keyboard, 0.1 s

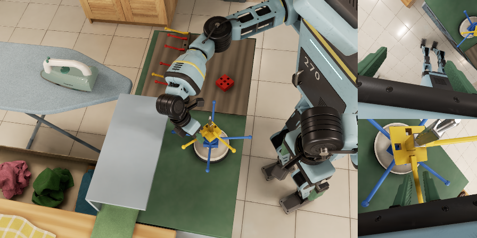R -43 1162 581, 38 91 -13, 65 -37 -66, 22. L 200 804 302, 0 100 0, -37 0 93, 110. Base. Camera 1323, -8 87 49, 100 10 0

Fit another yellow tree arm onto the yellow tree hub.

R> a2 r4 w10 e1
